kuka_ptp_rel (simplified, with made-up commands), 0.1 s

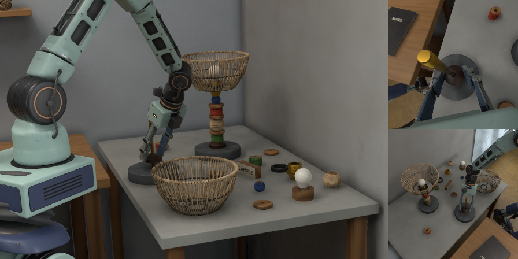R joints 12 35 0 114 47 43 -131, 488 39 822, 9 49 -87, 98 -18 0, 57. Torso joints 296. Base. Camera -962 -1171 1350, 79 57 -24, 58 -81 -4

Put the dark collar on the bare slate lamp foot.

PTP_REL {A1 0.27, A2 0.84, A3 0.34, A4 -0.07, A5 0.39, A6 -0.65, A7 -0.66}
GRIP(47.0)
